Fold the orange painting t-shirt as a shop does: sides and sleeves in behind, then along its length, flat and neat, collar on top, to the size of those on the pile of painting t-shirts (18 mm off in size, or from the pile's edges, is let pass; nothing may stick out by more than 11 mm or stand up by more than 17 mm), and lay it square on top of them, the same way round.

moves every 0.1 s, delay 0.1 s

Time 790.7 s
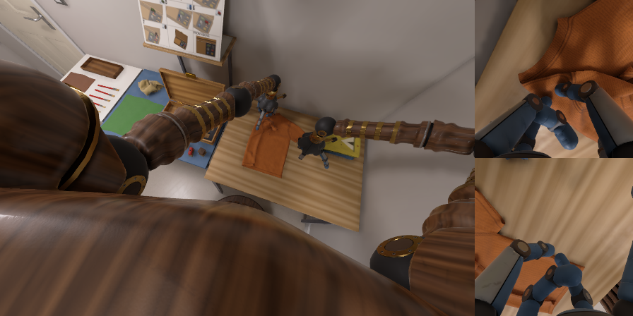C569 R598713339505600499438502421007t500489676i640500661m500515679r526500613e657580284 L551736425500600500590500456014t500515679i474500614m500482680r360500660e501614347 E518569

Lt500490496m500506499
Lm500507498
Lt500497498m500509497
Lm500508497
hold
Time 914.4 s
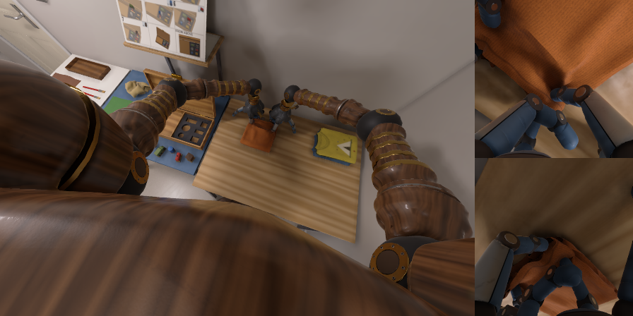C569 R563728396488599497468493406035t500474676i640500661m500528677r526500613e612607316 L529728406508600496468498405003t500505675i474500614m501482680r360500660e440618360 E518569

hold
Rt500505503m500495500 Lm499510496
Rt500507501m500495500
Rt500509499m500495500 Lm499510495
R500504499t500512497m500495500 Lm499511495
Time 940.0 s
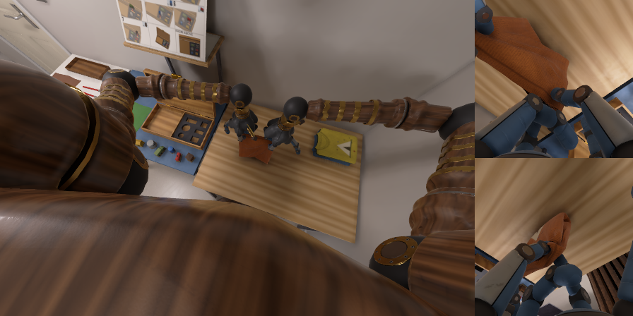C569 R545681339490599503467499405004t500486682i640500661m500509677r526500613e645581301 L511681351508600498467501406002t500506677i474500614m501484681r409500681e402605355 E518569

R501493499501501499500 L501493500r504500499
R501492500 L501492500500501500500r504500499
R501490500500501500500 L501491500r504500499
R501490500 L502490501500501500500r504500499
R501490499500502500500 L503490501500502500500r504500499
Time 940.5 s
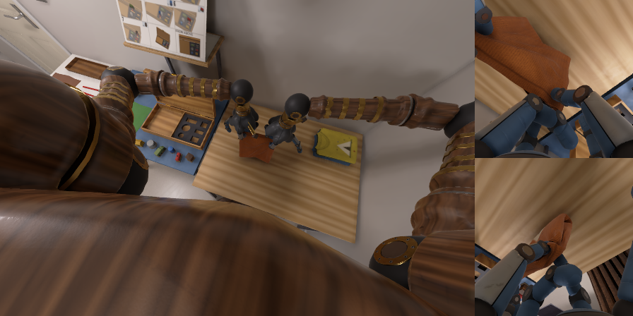C569 R546676340491599504466500406004t500486682i640500661m500509677r526500613e646579301 L512677351508600498466501406002t500506677i474500614m501484681r416500680e402604356 E518569

R502490499 L503490502500502500500r504500499e504492506
R503489499500502500500 L503489503500502500500
R503489500500503500500 L504489503500502500500
R503490500500503500500 L505490503500503500500
R504491500500503500500 L505491503500503500500
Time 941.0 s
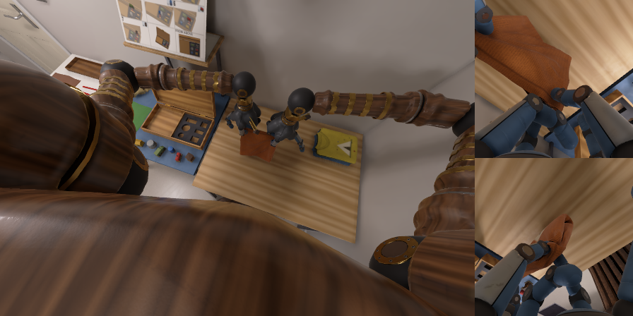C569 R547671340491600504462500408004t500486682i640500661m500509677r526500613e647576300 L514672353508600497462501408002t500506677i474500614m500484681r420500679e404600359 E518569

R504491501500503500500e502493499 L505491504500503500500
R504492501500504500500e502493499 L506492505500504500500
R505493501500505500500 L508492506501505500500
R506493501500505500500 L510493508501506500500
R507493501500506500500 L512493509500506500500
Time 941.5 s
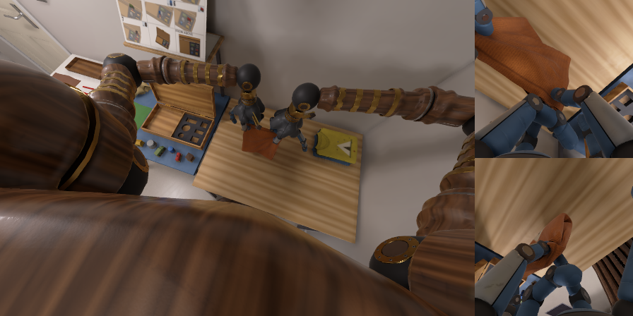C569 R549667341491600505455500411004t500486682i640500661m500509677r526500613e649573299 L517667357508600497454501411002t500506677i474500614m500484681r420500679e407596362 E518569

R509493502500507500500 L513493510500507500500
R510493503500508500500 L515493512500508500500
R510493503500509500500 L516493513500509500500e518489510
R510494503500510500500 L517493513501509500500
R510495504500510500500 L518494513501509499500
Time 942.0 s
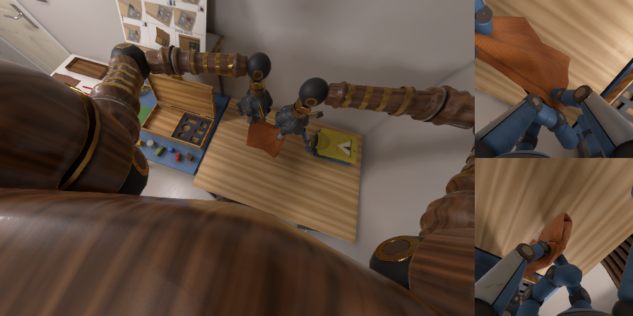C569 R554663343492599506442500419004t500486682i640500661m500509677r526500613e651571295 L525664364507600495441500419002t500506677i474500614m500484681r420500679e415592366 E518569

R510495504500509500500 L518495513500510499500
R510495504500509500500 L517496513500510500500
R510496504501510499500 L518496513501509500500
R509497504501510499500 L518497512501509500500
R508498503500509500500 L517497510500509500500
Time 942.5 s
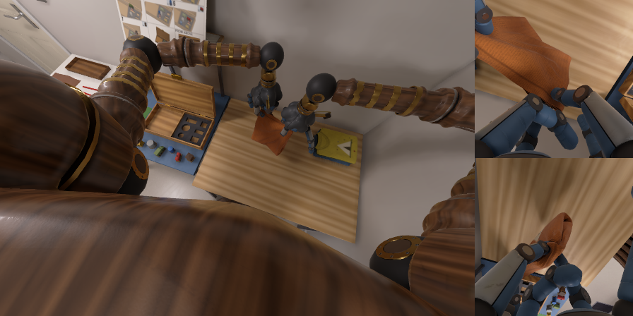C569 R560661346493599508428500431003t500486682i640500661m500509677r526500613e654571292 L535662371506600495427501431002t500506677i474500614m500485681r420500679e426588370 E518569

R508498503500508500500 L516498510500508500500e520493505
R508498504500508500500 L516498511501508499500
R508498504500508500500 L516497510501508499500
R507498504500508500500e502498498 L516498509500508500500
R506498503501508500500 L515498509500508500500
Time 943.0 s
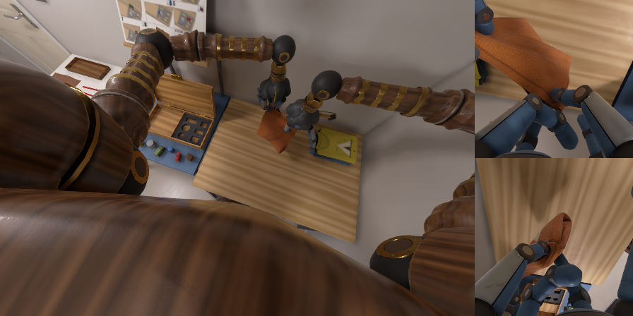C569 R565660348494599508417500444003t500486682i640500661m500509677r526500613e656571289 L545661378505600493417500444002t500506677i474500614m500485681r420500679e436585372 E518569

R506498503500508500500 L515498509501508500500
R506499503500508500500 L515498508501508500500
R506499504500507499500 L515498507501507499500
R506498504500507499500 L514498507501507499500
R506498504500507500500 L513499507500507500500
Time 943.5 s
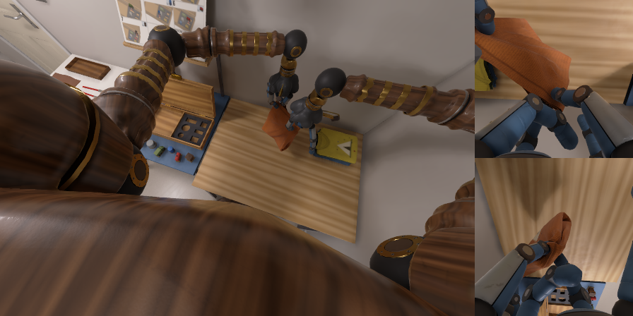C569 R569660351496600509410500456003t500486682i640500661m501509677r526500613e656571288 L553660383504600493410501457002t500506677i474500614m499485681r420500679e446584373 E518569

R505499503501507500500 L513499506500506500500
R505499503501506500500 L512498506501506500500e517495500
R505498502500506500500 L511498505501506499500e516496500
R504499502500506500500 L510499505501505499500e516497500
R503499502500505500500 L510499504500505500500e516498499
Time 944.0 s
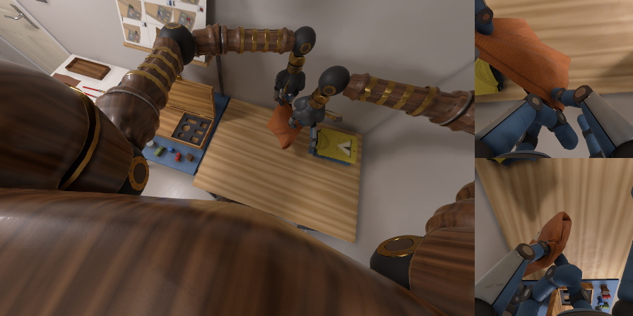C569 R572660353497599510405500468003t500486682i640500661m501509677r526500613e657572286 L561660387503600493405500468002t500506677i474500614m499485681r420500679e455582374 E518569

R503499503500504499500 L509498504500504500500
R503499503500504499500 L508499504500504500500
R502499502500504500500 L506499503501504500500
R501499501500503500500 L505499503501503499500
R501499500500503500500 L505499502500503499500
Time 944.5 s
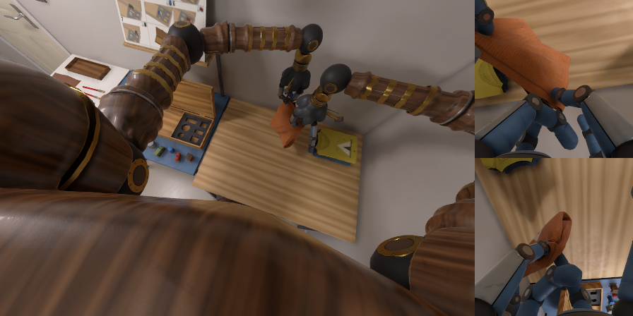C569 R574660355498599510403500476003t500486682i640500661m501509677r526500613e657572286 L566660389502600493403500476002t500506677i474500614m499485681r420500679e462581373 E518569

R500499501 L503499501500502500500
R500499501500502500500 L502499501501502500500
L501499500
hold
L499499499
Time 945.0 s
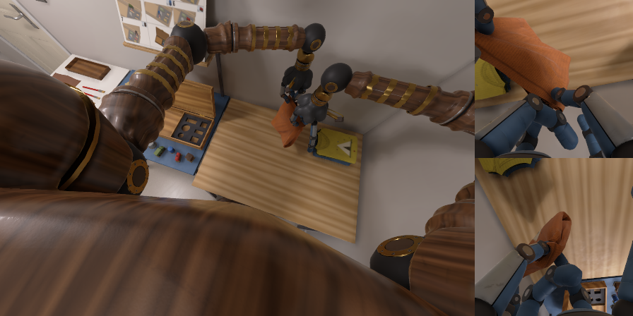C569 R575660356498600510402500479003t500486682i640500661m501509677r526500613e657572285 L568660390502600493402500480002t500506677i474500614m499485681r420500679e464581373 E518569

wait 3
L498499499
R498499499 L497499499499500500500
hold
L498499499500500500500
R498499500
hold
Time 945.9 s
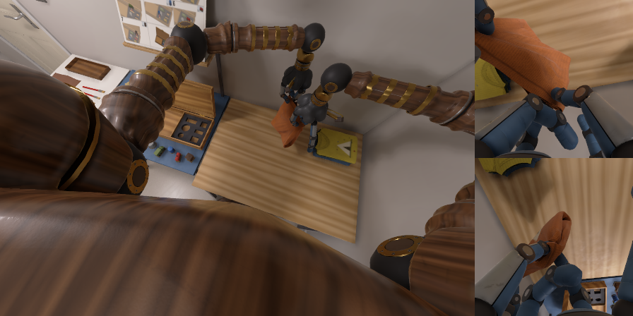C569 R575660355498599510402500479003t500486682i640500661m501509677r526500613e657572286 L568660390502600492402500480002t500506677i474500614m499485681r420500679e464581373 E518569

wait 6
R498499499 L498499500
L497499500 B500500499
R496499500 L495499500 B500500498
R495499501500499500500 L495499501500499500500 B500500497
R495499502 L493499502 B499500496
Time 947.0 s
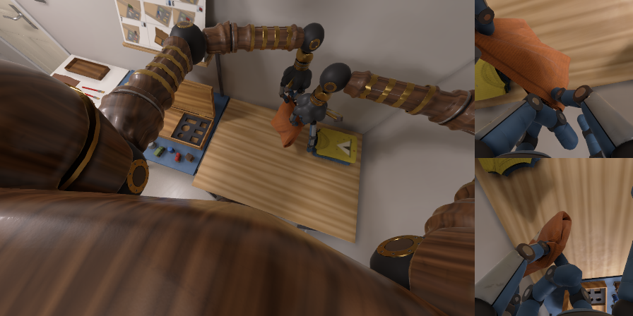C569 R574660356498599510402500479003t500486682i640500661m501509677r526500613e657573286 L567660390502600492402500479002t500506677i474500614m499485681r420500679e463581373 E518569

R494499503500499500500 L492499502500499500500 B499500494
R493499503 L491499502500499500500 B500500493
R492499504501498500500 L490499503500498500500 B500499492
R491499505 L489499504 B499499492
R489499505500498500500 L488499504500498500500 B499500491
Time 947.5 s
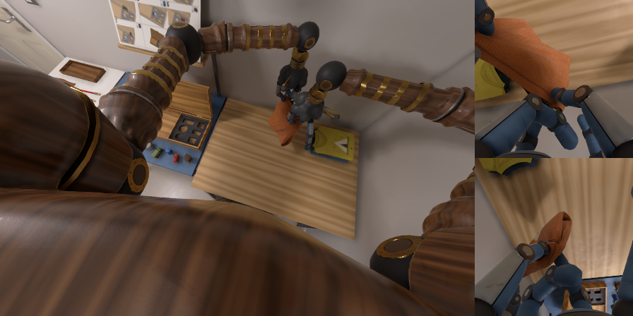C569 R571660358498599510403500476003t500486682i640500661m501509677r526500613e655573289 L563660392502600492403500477002t500506677i474500614m499485681r420500679e460581373 E518569

R488499504500498500500e491498513 L486499504500498500500e491498501 B499500489
R487499505500498500500 L484499505500498500500 B499500488
R487499506500497500500 L483498506500497500500 B499500487
R486499507500497500500 L483499506500497500500 B499499486
R485499507501497500500 L482500506500497500500 B499499486
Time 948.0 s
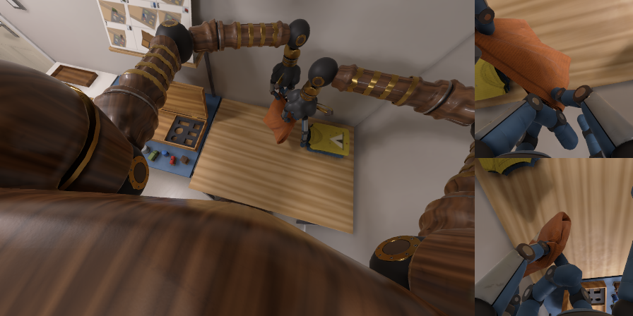C569 R565660362497600510404500472003t500486682i640500661m501509677r526500613e651572296 L555660395502600492404500472002t500506677i474500614m499485681r420500679e452581374 E518569

R485499507501497500500 L481499506500497500500 B499499485
R483499507500497500500 L480498506500497500500 B499500483
R482499507500497500500 L478499506500497500500e485498500 B499500483
R482499507500496500500 L477500506500496500500 B499499482
R481499508500496500500 L476499506500496500500 B498499481
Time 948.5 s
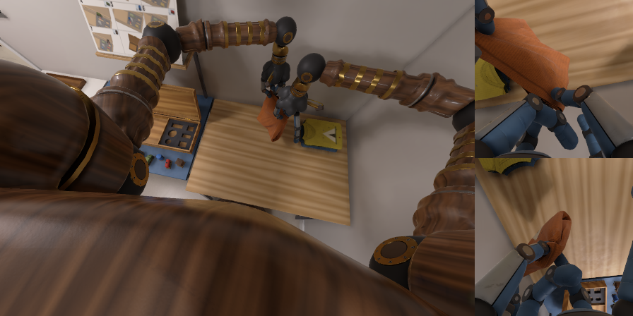C569 R556660366497599510406500466003t500486682i640500661m501509677r526500613e644574303 L544660399503600493406500467002t500506677i474500614m499485681r420500679e443582373 E518569

R481499507501496500500 L476499506500496500500 B498500481
R480499507501496500500e482499517 L475498506500496500500 B499500480
R478499508500496500500 L474498505500496500500 B499499479
R478499508500496500500 L473500506500496501500e481499497 B498499479
R478499507501496500500 L473500505500496501500e479499496 B498499478
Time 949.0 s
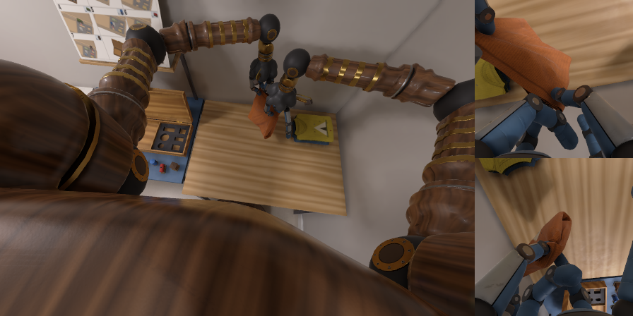C569 R545660371496600509409500459003t500486682i640500661m501509677r526500613e636573311 L531660403504600493409500459002t500506677i474500614m499485681r420500679e430582372 E518569

R477498507501496500500 L472498504500495500500e479499496 B498499477
R477499507500495500500 L472499504500495500500 B498499477
R476499506500495501500 L471499504500496500500 B498499477
R476499506501496501500 L470499503500496500500 B499499477
R476500506501496500500 L470499503500495501500 B499500476
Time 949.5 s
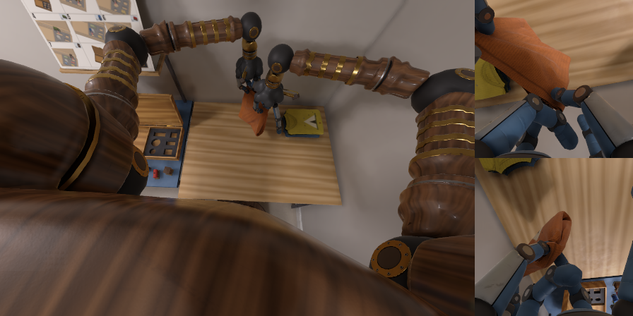C569 R532660375495599509413500451003t500486682i640500661m501509677r526500613e626574319 L515660406504600493413501451002t500506677i474500614m499485681r420500679e417582368 E518569

R475500505500495500500e477499514 L470499503500495501500e479499493 B498500476
R474499505500495500500 L470499502500495500500e478498492 B498499476
R474498504500495500500 L469498501500495500500e478500491 B498499476
R475498503501495501500 L470499500500495500500e480501491 B498499475
R475499503501495501500 L470499500500495501500 B498499475
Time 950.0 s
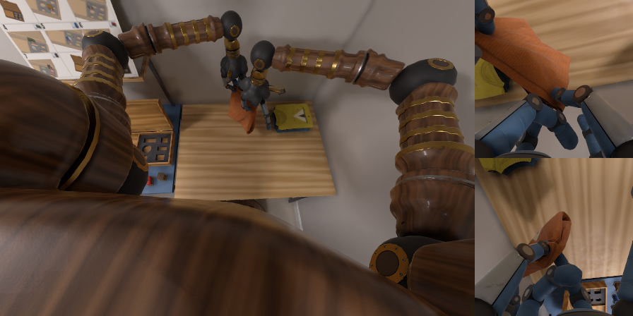C569 R518660379495600508418500443003t500486682i640500661m501509677r526500613e614574326 L498660408505600494418501443002t500506677i474500614m499485681r420500679e403582363 E518569

R475499503500495500500 L470499499500495501500 B498499475
R474499503500495500500 L470499499499495500500 B498499475
R474499502501495500500 L469499498499495500500 B498499475
R474499501501495500500 L469499498500496500500e479499487 B498500476
R475499500500496501500 L470499497500496500500e479496487 B498500476
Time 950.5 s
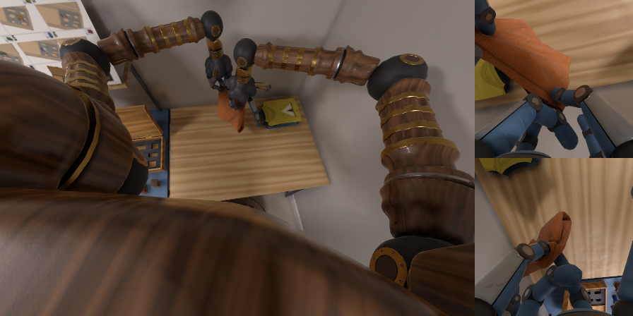C569 R504660381494599508424501435003t500486682i640500661m501509677r526500613e601575331 L481660408505600494423500436002t500506677i474500614m499485681r420500679e390583355 E518569

R475499500500496501500 L470498496500495501500 B499499476
R476499499501495500500e476500507 L471499496500495501500 B499499476
R476499499501495500500e475498507 L472499496500495500500 B498499477
R476499499500495501500e476500506 L472499495500495500500 B498499477
R476499498500496501500 L472498494500496500500 B498499477
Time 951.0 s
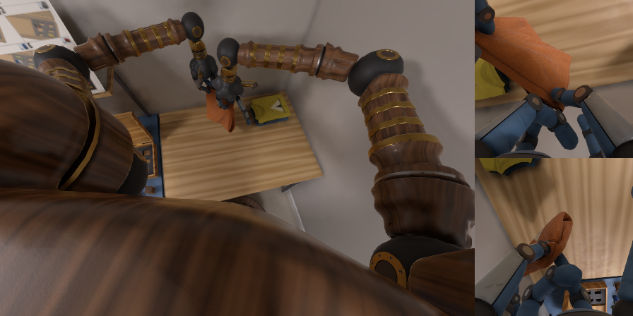C569 R489660382493599507430500429003t500486682i640500661m501509677r526500613e589575335 L464661406506600494430500429002t500506677i474500614m499485681r420500679e377581347 E518569

R477498498501496500500 L473498494500496500500 B498500478
R478499498501496500500 L474499494500496501500 B498500479
R478499497500496500500 L475499493500496501500 B499499479
R479499497500496500500 L476499493500496500500 B499499480
R480499497500496501500 L477499493500496500500e487498486 B499499481
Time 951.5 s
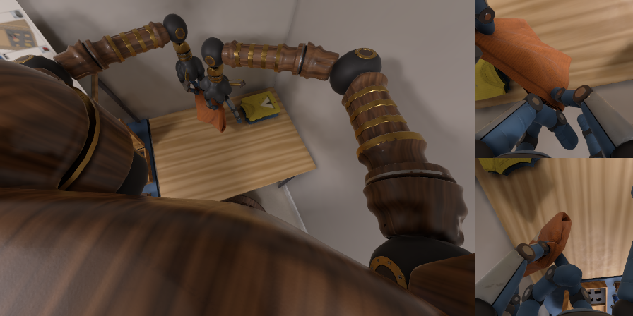C569 R477660381493600507436500423003t500486682i640500661m501509677r526500613e578576337 L450660404506600495435500424002t500506677i474500614m499485681r420500679e368582337 E518569

R481499496501496501500 L478499493500496500500 B499499481
R481499496501496500500e478499502 L479498493500496500500 B498499481
R483498496500497500500e478498502 L479499493500497500500 B498500482
R483498496500497500500e479501501 L480499493500497501500 B499500484
R484499496500497500500e482501500 L481499493500497501500 B499500485
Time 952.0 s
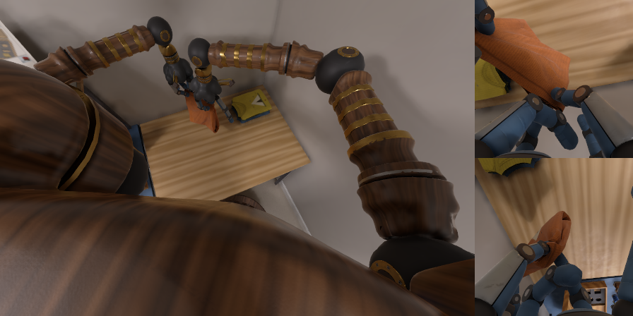C569 R466660380492600506441500419003t500486682i640500661m501509677r526500613e568575338 L437660401507600496441500419002t500506677i474500614m499485681r420500679e361581328 E518569

R485500496500497501500 L483499494500497500500 B499499485
R486499496501497501500 L485498493500497500500 B499499486
R488499495501498500500 L487498493500497500500 B499500487
R489498496500498500500 L486499493 B499500488
R488498496500498500500 L487499494500498500500 B499499489
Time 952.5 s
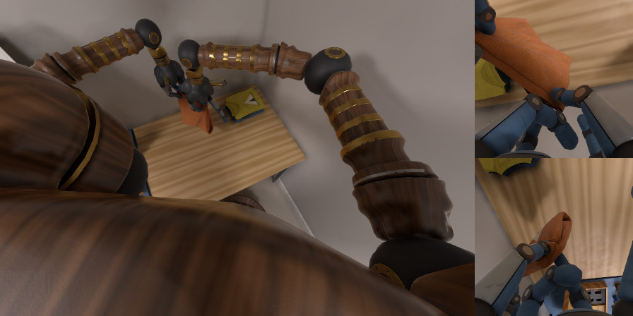C569 R458660379492599506446500416003t500486682i640500661m501509677r526500613e561576338 L428660398507600496446500416002t500506677i474500614m499485681r420500679e356581321 E518569

R490499496500498500500 L488499495 B499499490
R492499496501498500500 L491499495500498500500 B499500491
R493499497 L493499495 B500500492
R494499497500499500500 L493499495500499501500 B500500493
R495499497 L494498496500499501500 B500500494
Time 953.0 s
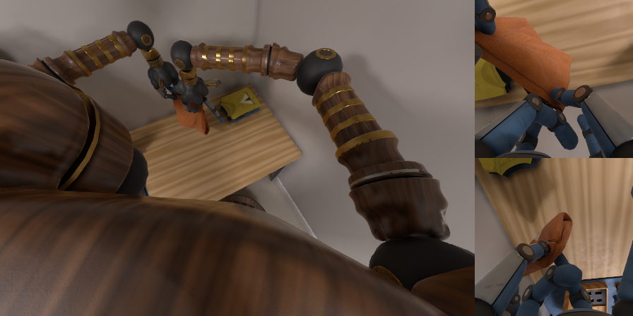C569 R453660378492599506448501414003t500486682i640500661m501509677r526500613e556576337 L423661396507600496448500414002t500506677i474500614m499485681r420500679e353581316 E518569

R496498497500499501500 L495498496500499500500 B499500496
R497498497 B499500497
R498498498500499500500 L498499497 B500500498
R499499498
hold
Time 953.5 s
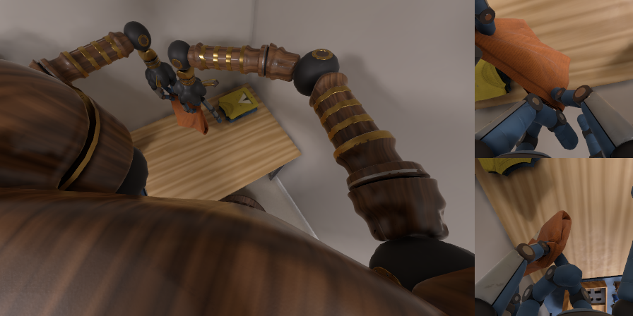C569 R450660377491599505450500413003t500486682i640500661m501509677r526500613e554577337 L420661395507600496449500414002t500506677i474500614m499485681r420500679e352581315 E518569

hold
hold
hold
hold
hold
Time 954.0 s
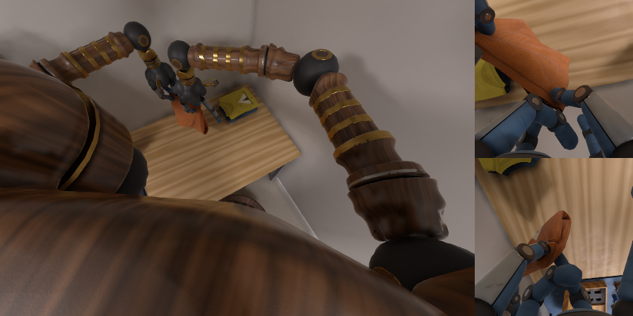C569 R451660377491599505450500413003t500486682i640500661m501509677r526500613e554577337 L420661395507600496449500414002t500506677i474500614m499485681r420500679e352581314 E518569

hold
R503498499500501500500 L502497501
R506498500 L504495503500500499500
R507498502501502500500 L506496505500501499500
R507498503501503500500 L508498506500502500500
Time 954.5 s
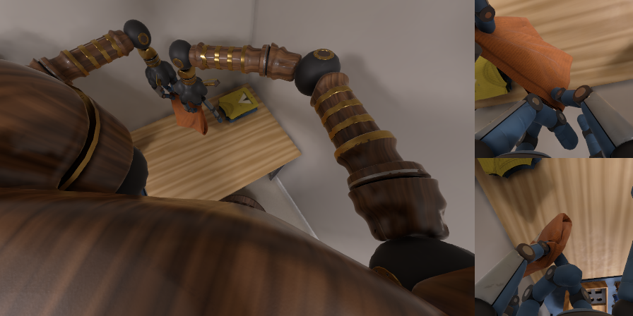C569 R452660378491599505449500414003t500486682i640500661m501509677r526500613e555576337 L421660396508600496449500414002t500506677i474500614m499485681r420500679e353581315 E518569

R508498504500503500500 L510498508501503500500
R510498505500503500500 L511498509501504500500
R511499506501503500500 L513498510501504500500
R511499507501504500500 L515498511501504499500
R512498508501505499500 L516498513501504499500
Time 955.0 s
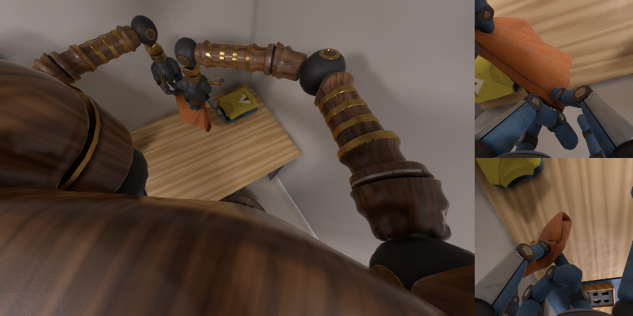C569 R457660381492599507444501417003t500486682i640500661m501509677r526500613e559576337 L427659402508600496443501418002t500506677i474500614m499485681r420500679e357582321 E518569

R514498508501505499500 L517498513501505500500e513500519
R515498509501505499500 L518499514501505500500e514498520
R516499510501505499500 L519498515501505499500e515500520
R516498511501505499500 L520498516502505499500e516501520
R517498511501505499500 L522498516502505499500e517502520
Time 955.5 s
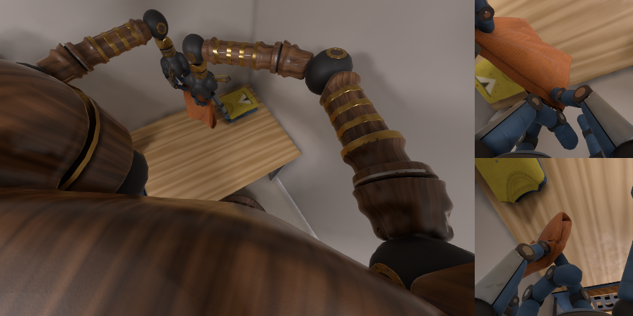C569 R464659387494599509436503423003t500486682i640500661m501509677r526500613e562576337 L436659410509600496436503423002t500506677i474500614m499485681r420500679e363581331 E518569

R518498511501506499500 L522498517502505499500e519500522
R518499512501506499500 L523498517502505499500e520503521
R519498512502505499500 L524497517502506499500e521503521
R519498512502505499500 L525498517502506499500e522502521
R520498512501506499500 L525498517502505499500e522501520
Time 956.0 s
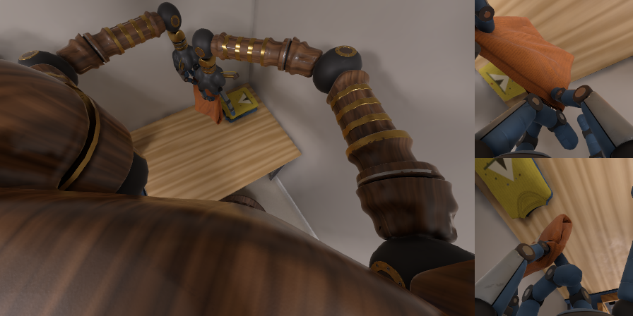C569 R474659395497599512429506430003t500486682i640500661m501509677r526500613e567575337 L449659421510599498428506431002t500506677i474500614m499485681r420500679e372581342 E518569

R521498513501505498500 L525498517502505498500e523501520
R520499512502505498500 L525498516502505498500
R520499512502505499500e505496500 L525498516502504498500m501512494
R521498512502505499500 L525498516502504499500
R521497512501504498500 L525498515502504499500
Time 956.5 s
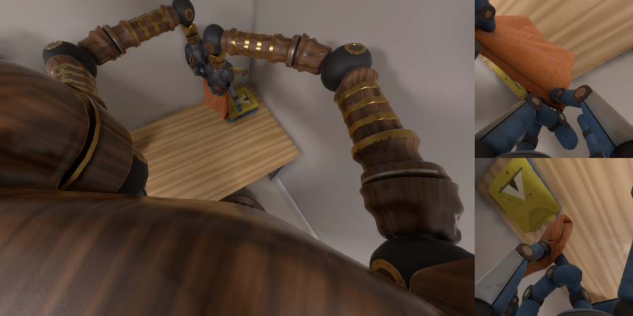C569 R485659403501599514422510438003t500486682i640500661m501509677r526500613e572573337 L462658431513599499422510438002t500506677i474500614m499485681r420500679e383581351 E518569

R521498511501504498500 L525498515502504498500
R520498512502504498500 L524498515502504498500m501511494
R519499511502504498500 L523498513502504498500
R519499510501504498500 L522498512502504498500e523500513
R518498510501503498500 L521498512502503498500e523498513
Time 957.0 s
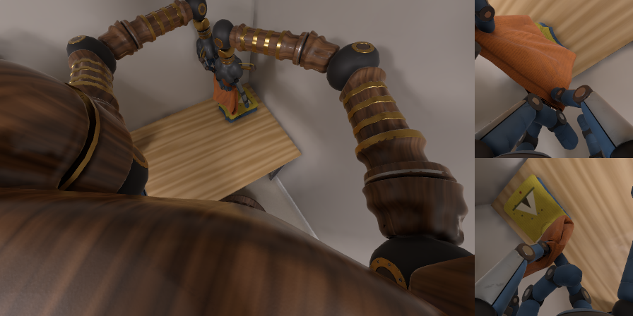C569 R495658410505599516418514445003t500486682i640500661m501509677r526500613e575572337 L475658440516599500418514444002t500507677i474500614m499485681r420500679e395582359 E518569

R517498510502503498500 L521498512502503498500
R517499509502503498500 L520499511502502499500
R516499508501502498500 L518498510502502499500
R515499507501502499500 L517498509502502498500
R513499506501502499500 L515498508502502498500
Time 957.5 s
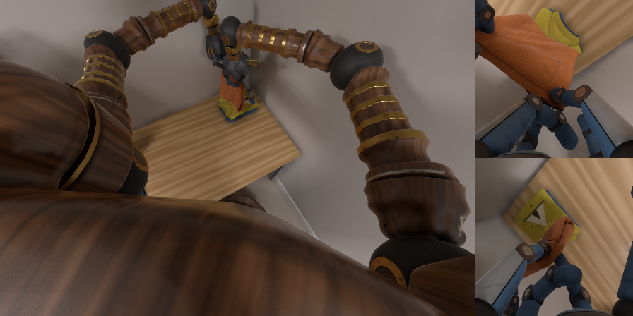C569 R504658416510598518416518449003t500486682i640500661m501508677r526500613e577572337 L486658447519598501416517449002t500507677i474500614m499485681r420500679e405582364 E518569

R512498505501502498500 L514498506
R511498504e496497501 L513498505501501499500
R510499503501501499500 L511499504501502499500
R509498503501501499500 L509499504501501499500
R506498502 L508498503501501499500
